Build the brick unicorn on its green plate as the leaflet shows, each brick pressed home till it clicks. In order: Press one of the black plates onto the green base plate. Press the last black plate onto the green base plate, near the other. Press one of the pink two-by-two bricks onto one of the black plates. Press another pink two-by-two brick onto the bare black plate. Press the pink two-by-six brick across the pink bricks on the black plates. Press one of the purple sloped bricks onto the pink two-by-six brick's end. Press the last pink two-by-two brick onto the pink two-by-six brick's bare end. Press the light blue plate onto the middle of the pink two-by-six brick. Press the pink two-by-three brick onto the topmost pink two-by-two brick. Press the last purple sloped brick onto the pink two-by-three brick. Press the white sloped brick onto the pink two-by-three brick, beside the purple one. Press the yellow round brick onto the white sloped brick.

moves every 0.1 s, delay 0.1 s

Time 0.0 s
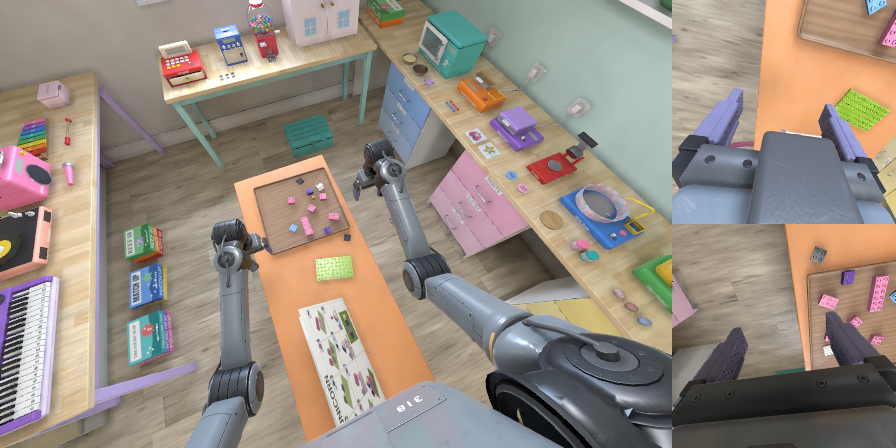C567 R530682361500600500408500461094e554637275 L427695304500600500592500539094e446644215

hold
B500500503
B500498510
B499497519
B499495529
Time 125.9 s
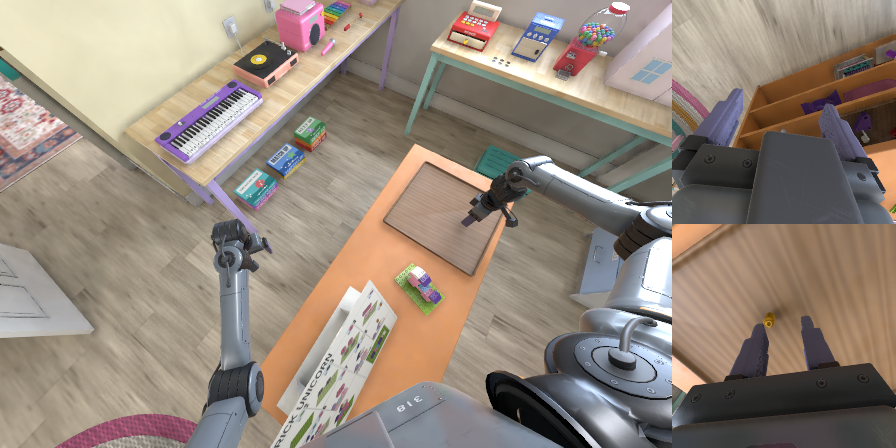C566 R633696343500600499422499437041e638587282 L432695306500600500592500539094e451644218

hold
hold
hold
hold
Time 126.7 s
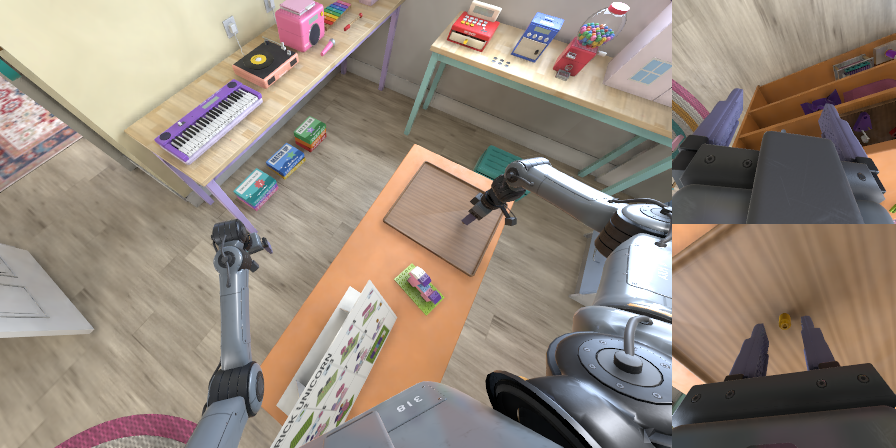C566 R635701345500600500422500438038e635590285 L432695306500600500592500539094e451644218

R500512500
R500507500
R500504500
hold
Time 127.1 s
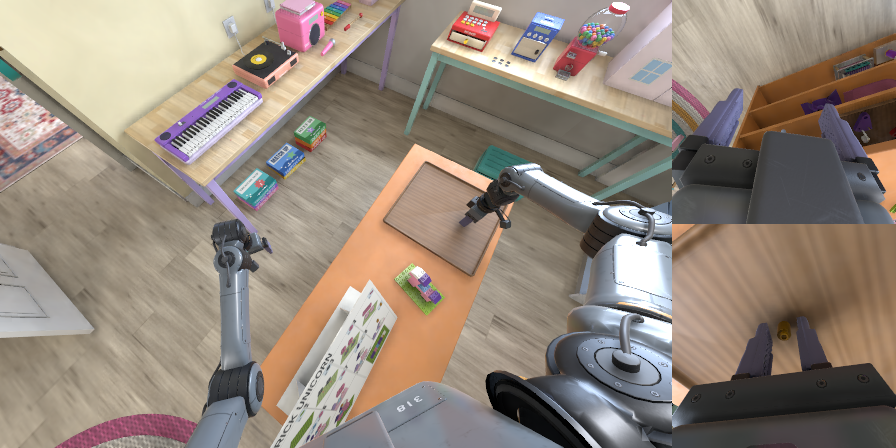C566 R635706345500600500422500438032e633593286 L432695306500600500592500539094e451644218

hold
hold
R500500500500500500468
hold
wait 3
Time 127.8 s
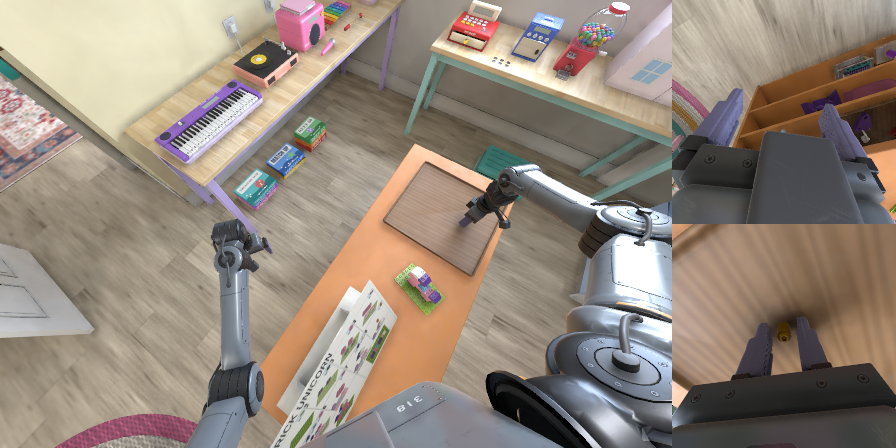C566 R635706345500600500422500438018e633593285 L432695306500600500592500539094e451644218

hold
hold
hold
R499495499
R497487497
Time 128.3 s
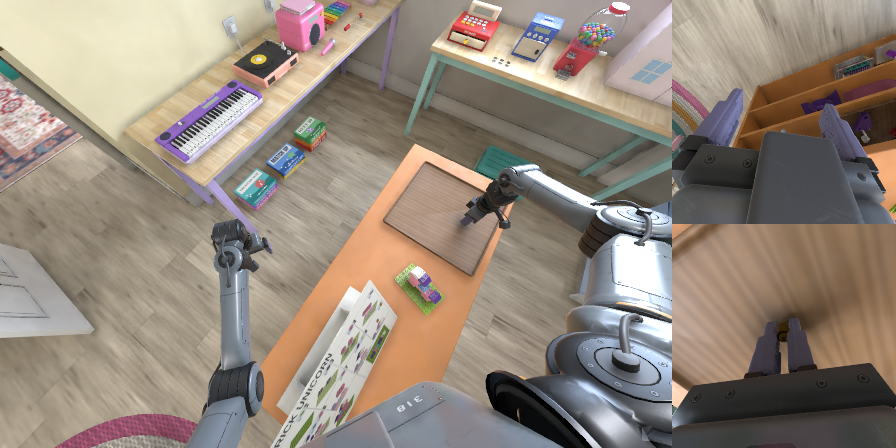C566 R635706345500600500422500438015e633592285 L432695306500600500592500539094e451644218

R491481490
R480478481
R472478474
R468480470
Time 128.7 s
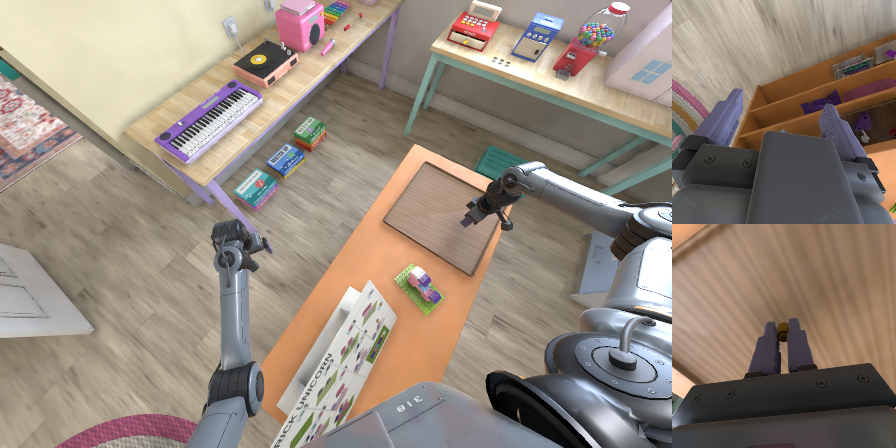C566 R627696337500600500422500438015e641583279 L432695306500600500592500539094e451644218

R466483468
R464485467
R464485467
R464486467
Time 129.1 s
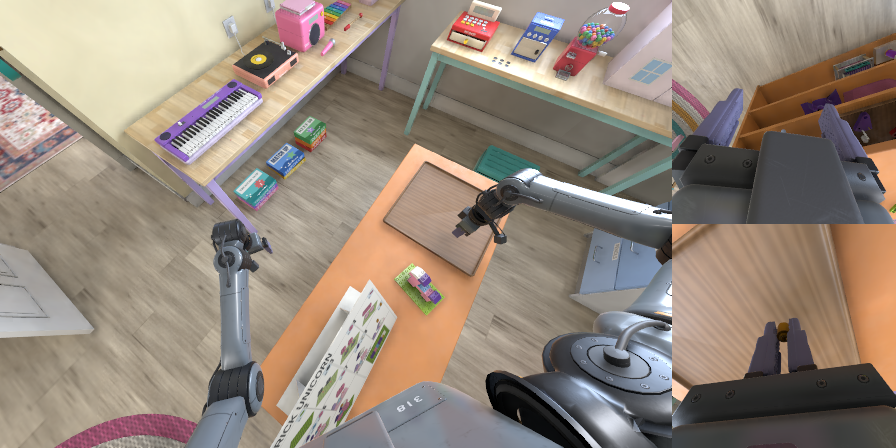C566 R611689323500600500422500438015e646575274 L432695306500600500592500539094e451644218

R464486467
R464486467
R465486467
R465486467
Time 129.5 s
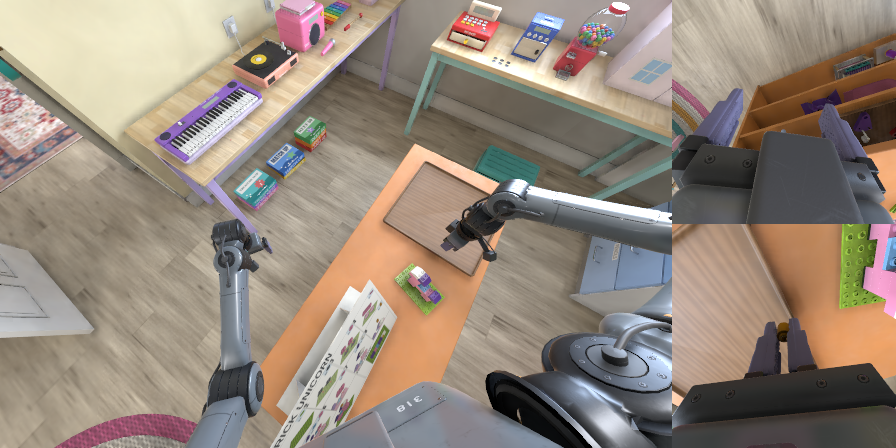C566 R596682308500600500422500438015e647573273 L432695306500600500592500539094e451644218

R465487468
R465488468
R468491471
R472495475
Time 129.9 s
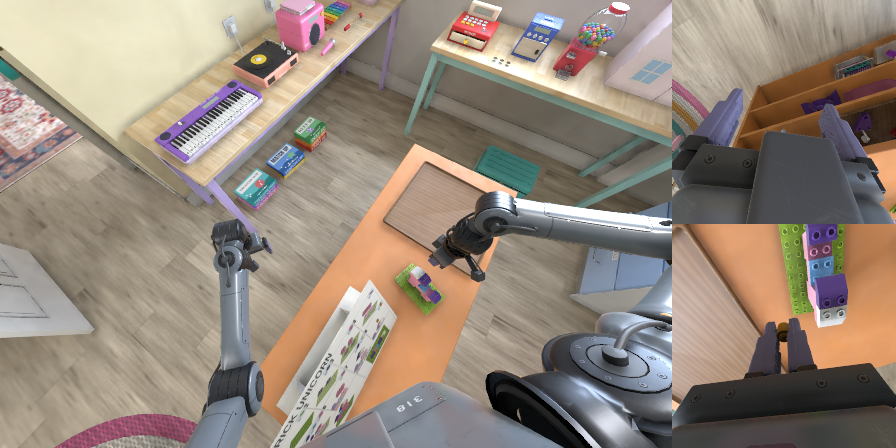C566 R581677294500600500422500438015e645577275 L432695306500600500592500539094e451644218

R479499481
R488504489
R495506495
hold
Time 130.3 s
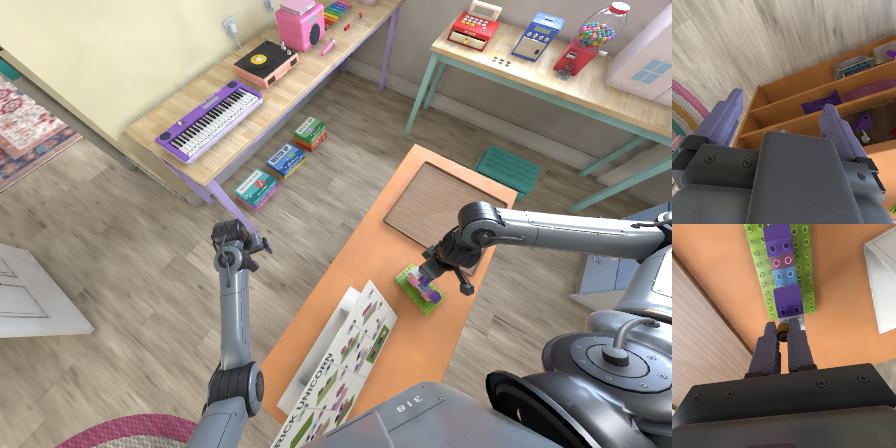C566 R574678289500600500422500438015e642583278 L432695306500600500592500539094e451644218

hold
R500500500
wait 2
R500501500
R500503500
R500504500
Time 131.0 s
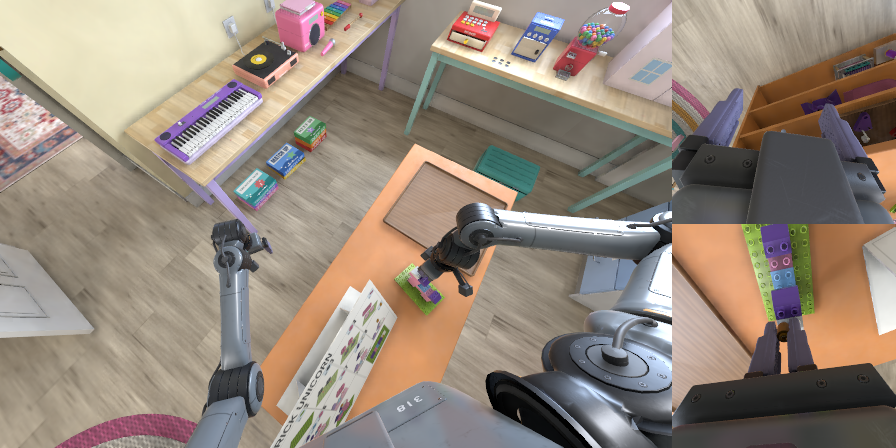C566 R574679289500600500422500438015e642583278 L432695306500600500592500539094e451644218

R500503500
R500503500
hold
hold
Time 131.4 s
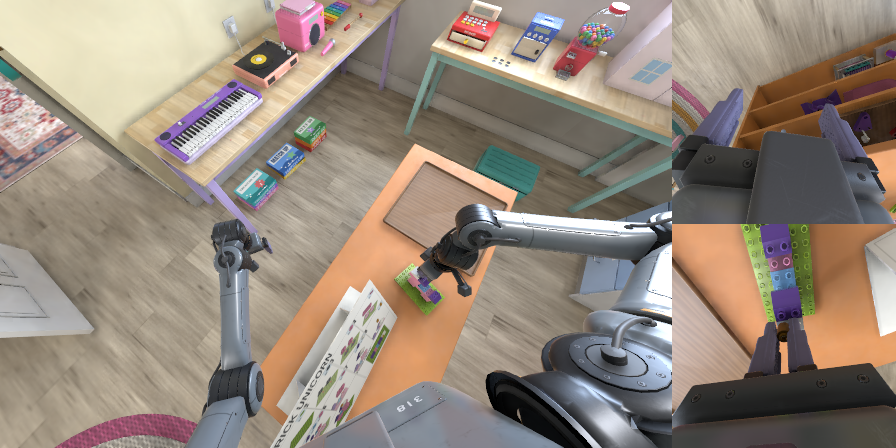C566 R574680289500600500422500438015e642583278 L432695306500600500592500539094e451644218

hold
R500504500
R500507500
R500506500
hold
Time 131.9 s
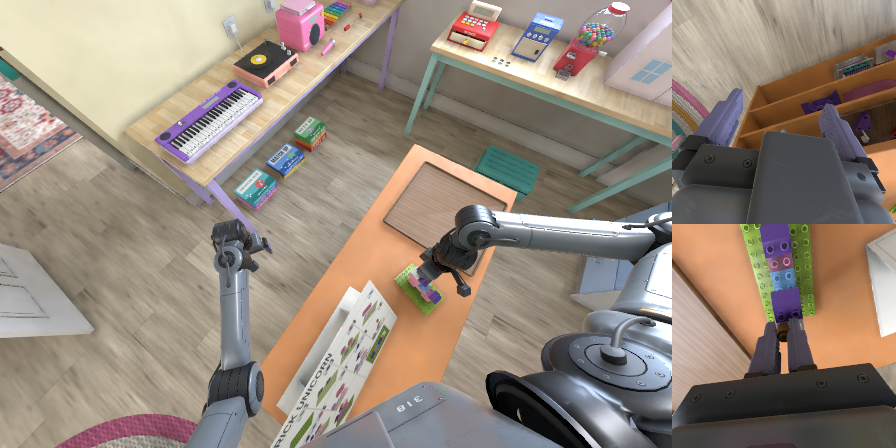C566 R574681289500600500422500438015e642584278 L432695306500600500592500539094e451644218

R500504500
R500502500
R500501500
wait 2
R500501500500500500536
hold
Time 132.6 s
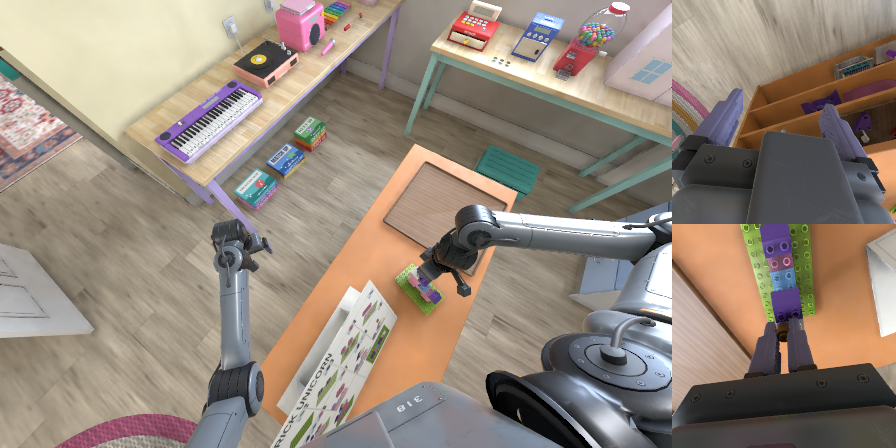C566 R574680289500600500422500438015e642584278 L432695306500600500592500539094e451644218

hold
hold
hold
R500500500
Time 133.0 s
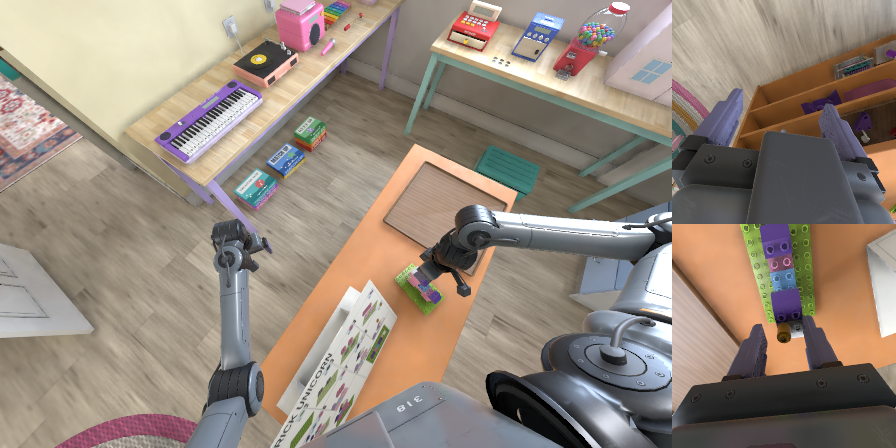C566 R574681289500600500422500438051e642584278 L432695306500600500592500539094e451644218

hold
hold
R499497503e498496504
R496491508e497498505
R491487518e493503509
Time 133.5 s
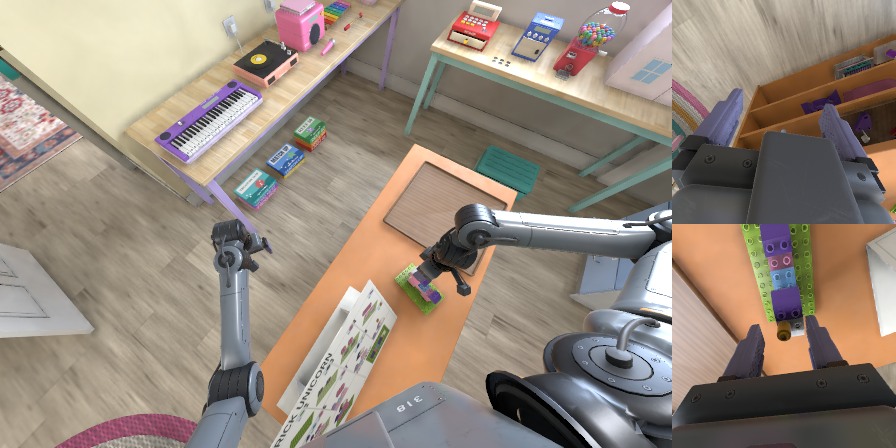C566 R574679290500600500422500438051e641583279 L432695306500600500592500539094e451644218

R486488528
R482487537
R480488541e477504525
R480489541e476497527
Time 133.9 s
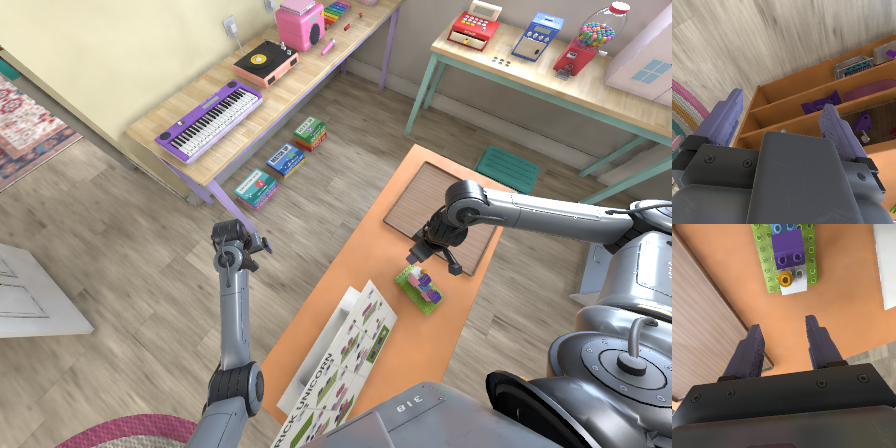C566 R566673305500600500422499438051e634586287 L432694306500600500592500539094e451644218

R482490538e478494524
R486493529e482494519
R490494521e487493514
R494496512e492495508
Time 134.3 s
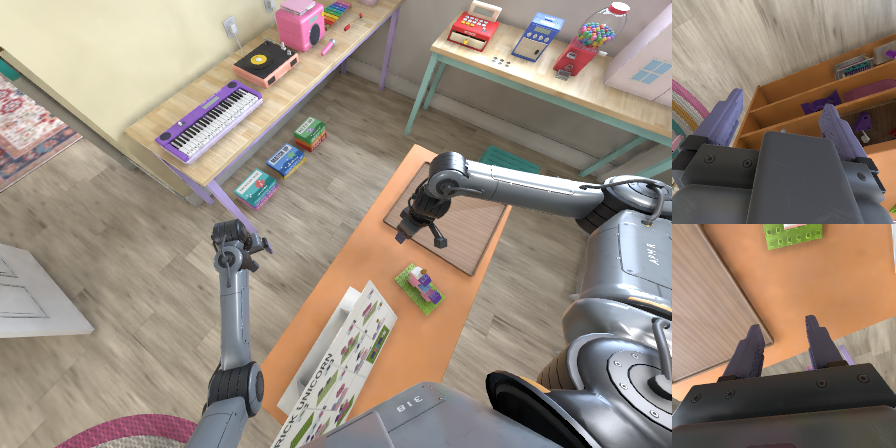C566 R560670319500600500422500438051e626583296 L432695306500600500592500539094e451644218

R497499505e497497503
hold
hold
hold
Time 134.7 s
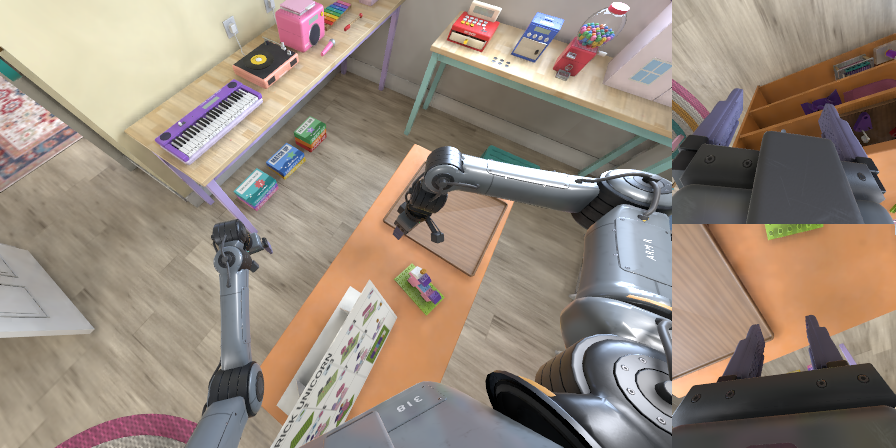C566 R559670320500600500422500438051e625583297 L432695306500600500592500539094e451644218

hold
hold
hold
hold
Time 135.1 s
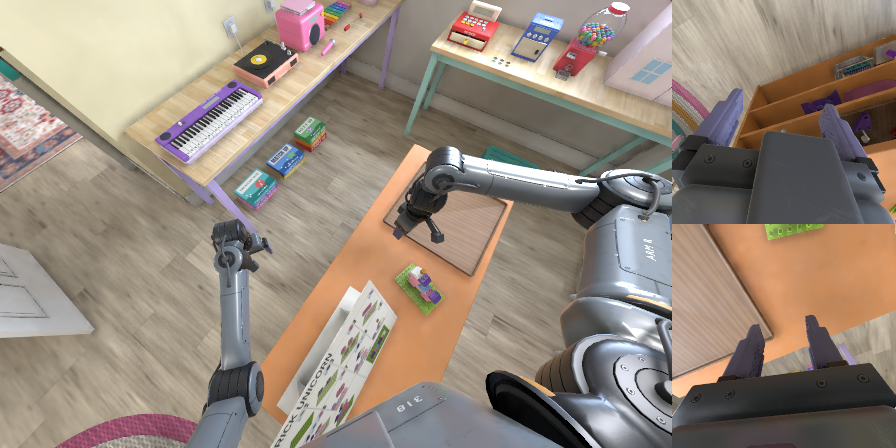C566 R559670320500600500422500438051e625583297 L432695306500600500592500539094e451644218

hold
hold
hold
hold
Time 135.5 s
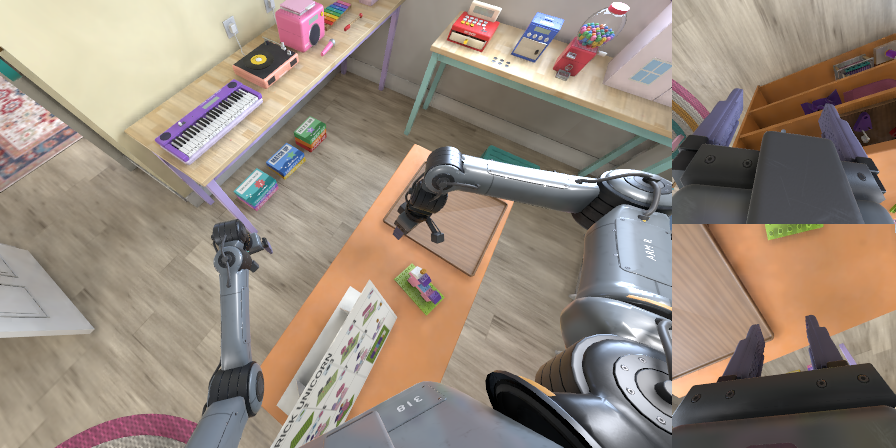C566 R559670320500600500422500438051e625583297 L432695306500600500592500539094e451644218

done
